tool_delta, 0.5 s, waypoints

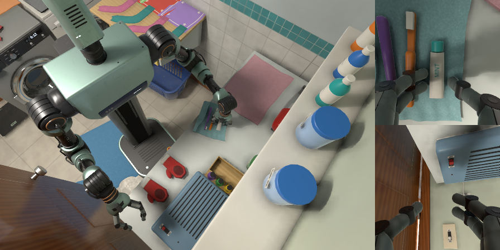R -208 939 -44, 49 64 -59, 76 0 64, 45, tips 0 -32 145, 12 31 146, -12 30 146. L 189 1150 466, -1 100 0, 95 0 -30, 30, tips 0 24 145, 12 -23 147, -12 -23 147. Base. Camera 2033, 0 93 37, 100 0 0

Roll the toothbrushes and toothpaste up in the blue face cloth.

R500500500500500500501t500500500i500500500m500501500 L500500470500501500511t500505500i500495500m500495500 B500500500
